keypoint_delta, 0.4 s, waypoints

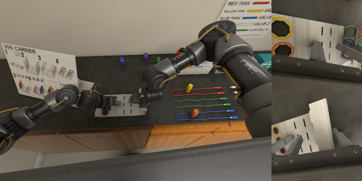R 14 609 334, -24 91 34, 97 24 5, 87. L -102 625 334, 54 77 35, 84 -51 -17, 0. Base. Head -7 56. Camera 642, 0 83 56, 100 0 0

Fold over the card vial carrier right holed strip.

R489485501502499500493499500 L500511501499502499499501498 B500500500
